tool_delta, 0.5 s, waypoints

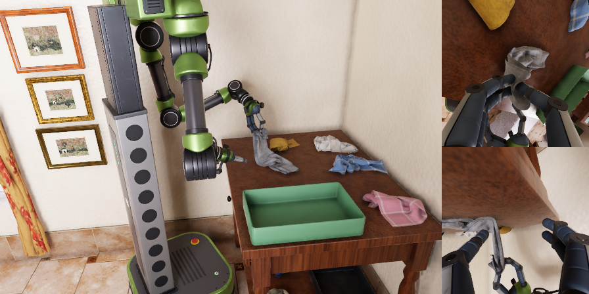R 24 718 1352, 40 56 72, -87 0 49, 89, tips 0 -54 146, 12 52 147, -12 53 147. L 148 631 1457, 27 91 -32, 57 -42 -71, 0, tips 0 8 142, 12 -8 144, -12 -9 144. Base. Camera 1542, -2 43 90, 100 5 0

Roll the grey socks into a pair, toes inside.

R500500500500500500501t500500500i500500500m500500500 L492426529509500500500t500478487i500518491m500518491 B500500500
